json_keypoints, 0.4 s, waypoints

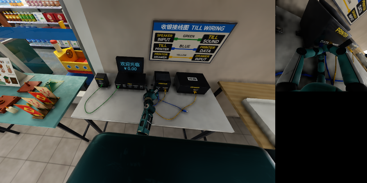R -88 -633 861, -55 -81 -18, -83 54 13, 1, tips 0 -3 146, 10 6 151, -10 6 150. Base. Head -85 50. Camera 36 -77 1488, 6 -64 -77, -100 -9 0
{"arm": {"points": [-21.8, -535.2, 883.2, -79.4, -638.3, 859.6, -96.7, -627.2, 862.4], "thumb": [0.0, -2.8, 145.9], "index": [9.7, 5.6, 150.6], "middle": [-10.4, 6.0, 150.2]}, "base": [0.0, 0.0, 0.000], "head": [-1.483, 0.871]}

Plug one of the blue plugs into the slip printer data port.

{"arm": {"points": [-17.3, -528.3, 887.0, -64.0, -638.2, 861.5, -102.4, -613.7, 867.5], "thumb": [0.0, -20.7, 152.7], "index": [19.2, 11.5, 152.8], "middle": [-19.0, 10.9, 153.0]}, "head": [-1.466, 0.871]}
